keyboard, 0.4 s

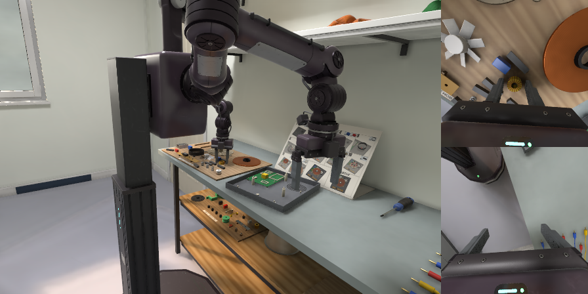R 246 253 596, 0 100 0, 94 0 34, 110. L 18 440 1291, 0 100 0, 98 0 -19, 44. Base. Camera 466, 1 27 96, 100 -2 0

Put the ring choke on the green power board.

L> x17
